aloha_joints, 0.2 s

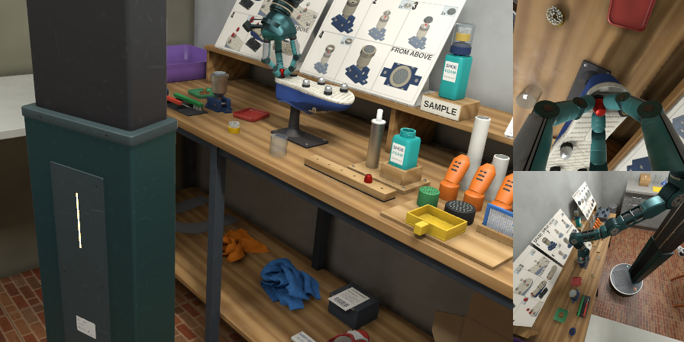R joints -4 56 28 14 -110 31, 609 47 179, 16 -8 -98, 89 -42 18, 13, tips 0 -14 152, 14 8 152, -12 7 152. Torso joints 830. Base. Camera -752 -640 504, 81 44 -38, 50 -86 6
[-0.066, 0.971, 0.496, 0.253, -1.924, 0.542, 0.09, 0.000, -0.014, 0.152, 0.014, 0.008, 0.152, -0.012, 0.007, 0.152, 0.830, 0.000, 0.000, 0.000]

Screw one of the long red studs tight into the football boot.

[-0.037, 0.919, 0.605, 0.462, -1.814, 1.039, 0.00, 0.000, -0.004, 0.147, 0.001, 0.001, 0.145, -0.001, 0.000, 0.145, 0.830, 0.000, 0.000, 0.000]
